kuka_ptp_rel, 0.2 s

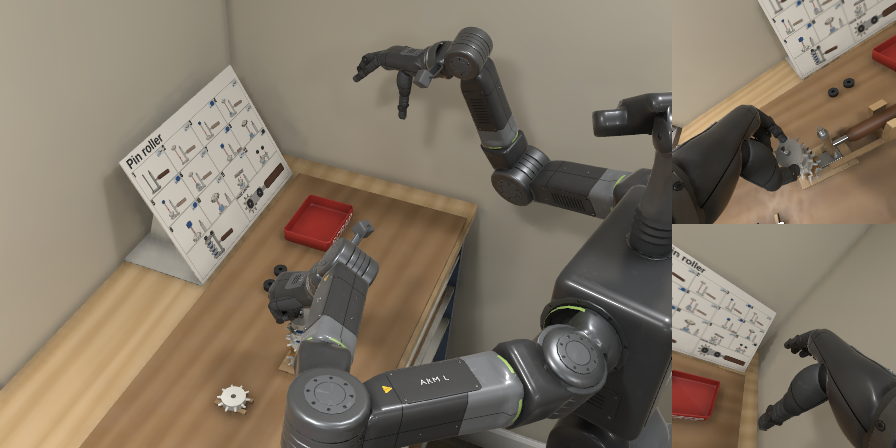R joints 68 13 -17 100 14 -102 19, 597 -182 331, 38 -1 -92, 92 0 38, 96, tips 15 -12 123, 21 106 124, 4 106 125, -13 107 122, -28 104 102. L joints 111 62 -111 125 59 -68 88, 457 232 136, 4 -15 -99, -97 -24 0, 22, tips 16 -20 124, 15 -71 125, 6 -44 65, -10 -40 58, -21 -41 53. Torso joints 316. Base. Camera -148 914 1100, 47 -61 -64, -78 -62 1

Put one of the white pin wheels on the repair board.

L: PTP_REL {A1 1.95, A2 0.08, A3 1.64, A4 -0.22, A5 3.23, A6 -1.70, A7 -1.73}
L: GRIP(7.4)
L: SET_ring({ring_x -0.4, ring_y -0.8, ring_z -1.0})
